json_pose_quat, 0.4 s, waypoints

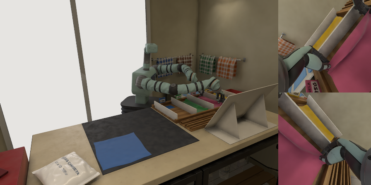R 689 -207 32, 0 0 -100, 72 70 0, 0, tips 13 35 103, 17 47 104, 3 47 104. L 549 -64 32, 0 0 -100, -80 -60 0, 0, tips 13 -32 105, 17 -43 106, 3 -40 105. Base. Camera 547 -1708 589, -31 90 -31, 95 31 -5
{"right": {"position": [0.689, -0.207, 0.032], "rotation": [0.000, 0.390, 0.921, -0.002], "gripper": 0.000, "thumb": [0.013, 0.035, 0.103], "index": [0.017, 0.047, 0.104], "middle": [0.003, 0.047, 0.104]}, "left": {"position": [0.549, -0.064, 0.032], "rotation": [0.002, 0.894, -0.448, 0.000], "gripper": 0.000, "thumb": [0.013, -0.032, 0.105], "index": [0.017, -0.043, 0.106], "middle": [0.003, -0.040, 0.105]}, "base": [0.000, 0.000, 0.000]}

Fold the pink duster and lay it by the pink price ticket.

{"right": {"position": [0.691, -0.204, 0.031], "rotation": [0.001, 0.390, 0.921, -0.002], "thumb": [0.015, 0.048, 0.097], "index": [0.017, 0.038, 0.101], "middle": [0.003, 0.044, 0.103]}, "left": {"position": [0.552, -0.062, 0.031], "thumb": [0.015, -0.054, 0.096], "index": [0.016, -0.029, 0.100], "middle": [0.004, -0.035, 0.102]}, "base": [0.000, 0.000, 0.001]}
